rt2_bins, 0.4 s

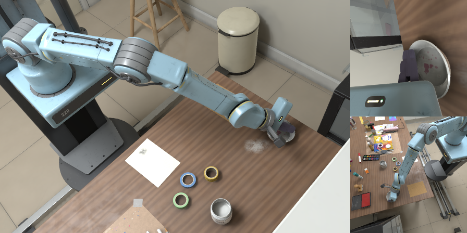R 763 404 27, 59 57 -57, -1 -70 -71, 0. Base. Camera 983 -147 921, -48 32 -82, 69 71 -13

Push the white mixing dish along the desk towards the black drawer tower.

0 131 133 128 128 128 128 255 128 128 128
